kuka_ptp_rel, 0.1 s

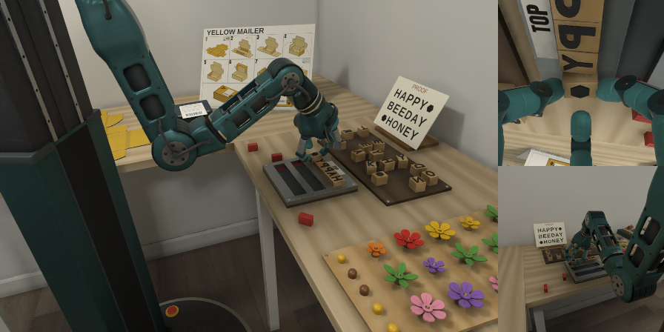R joints -23 5 116 3 -80 -145, 419 216 896, -7 42 -91, -100 3 9, 27, tips 0 -24 152, 20 11 152, -16 9 150. Torso joints 708. Base. Camera 434 -594 1317, -19 85 -49, 98 17 -9

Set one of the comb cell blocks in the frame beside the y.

PTP_REL {A1 0.18, A2 1.91, A3 -2.27, A4 0.09, A5 -2.35, A6 -0.06}
GRIP(12.3)
